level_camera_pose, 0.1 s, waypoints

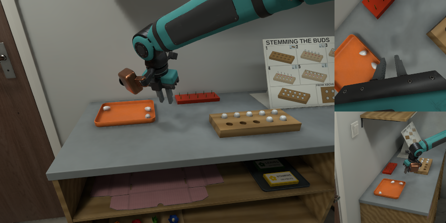R -13 273 674, 16 93 34, 90 0 -43, 25. Camera 1155, -1 43 90, 100 3 0
R497568419516593534590500457025

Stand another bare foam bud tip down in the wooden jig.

R481574421497583556600500505025
